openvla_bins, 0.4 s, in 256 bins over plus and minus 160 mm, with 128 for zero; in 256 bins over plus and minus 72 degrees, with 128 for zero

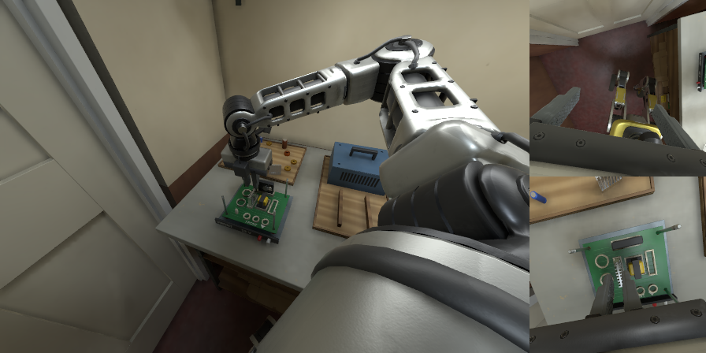R -36 17 501, 5 63 78, 94 23 -25, 14. L -305 86 30, 0 75 67, 74 -45 50, 110. Base. Head -42 42. Camera 450, 0 -75 -67

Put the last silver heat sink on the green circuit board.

162 82 179 118 114 119 125 128 128 128 128 128 128 255 128 128 128 128 128
